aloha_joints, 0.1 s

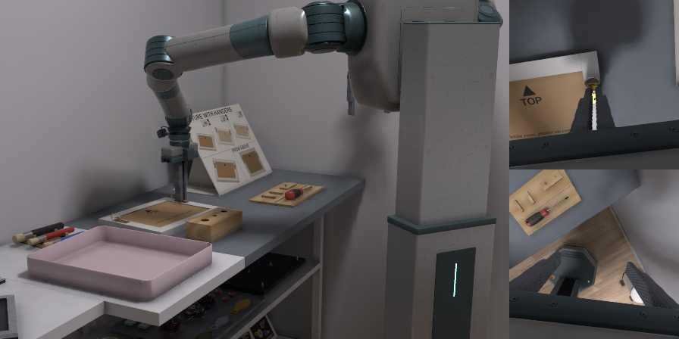R joints 127 27 -143 125 104 -46 77, 489 -180 296, 0 0 -100, 0 -100 0, 128. L joints 77 51 -113 79 -93 56 -116, 613 434 38, 0 0 -100, 54 -84 0, 7. Torso joints 873. Base. Camera -1403 1070 580, 89 -40 -21, -40 -91 0
[1.343, 0.883, -1.973, 1.385, -1.617, 0.977, -2.019, 0.06, 2.223, 0.467, -2.494, 2.183, 1.814, -0.802, 1.340, 1.00, 0.873, 0.000, 0.000, 0.000]

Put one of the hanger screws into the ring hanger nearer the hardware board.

[1.343, 0.881, -1.971, 1.381, -1.613, 0.979, -2.024, 0.14, 2.223, 0.467, -2.494, 2.183, 1.814, -0.802, 1.340, 1.00, 0.873, 0.000, 0.000, 0.000]
